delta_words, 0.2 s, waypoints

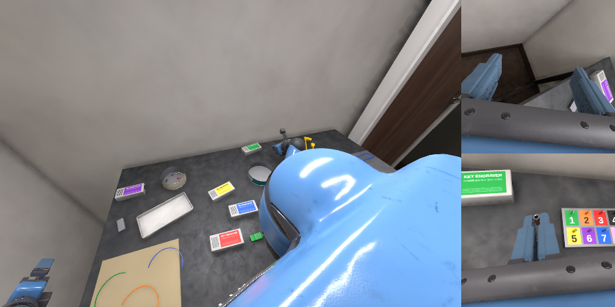R 280 613 758, -20 64 74, 88 -21 42, 8. L -557 564 84, -64 58 50, 26 -45 85, 94. Base. Head -46 41. Camera 694, 0 66 75, 100 0 0

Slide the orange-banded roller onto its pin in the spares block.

R right 50 down 7 away 22 tipaway 2 cw 12 tipleft 8 close 8 L right 0 B500500500 E500500
